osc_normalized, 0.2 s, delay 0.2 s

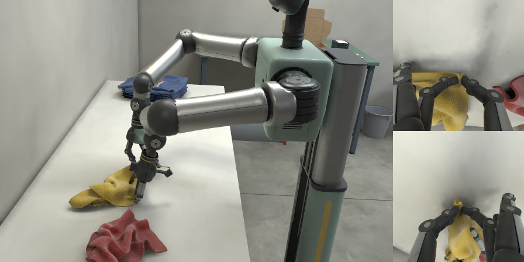R 564 -147 851, 7 12 -99, -93 37 -2, 2, tips 0 -8 145, 23 88 141, 0 12 146, -23 78 145. L 534 44 818, 26 4 -96, -15 99 0, 1, tips 0 13 142, 23 -90 139, 0 -7 142, -23 -91 138. Base. Camera 344 1246 1625, -1 -91 -41, -100 -1 5

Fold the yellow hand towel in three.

[0.000, 0.000, 0.000, 0.000, 0.000, 0.000, 1.00, 0.000, 0.000, 0.000, 0.000, 0.000, 0.000, 0.000, 0.000, 0.000, 0.000, 0.000, 0.000, 0.006, -0.007, -0.001, 0.000, 0.000, 0.000, 1.00, 0.000, 0.000, 0.000, 0.000, 0.029, 0.015, 0.000, 0.000, 0.000, 0.000, 0.007, 0.004, 0.000, 0.000, 0.000]
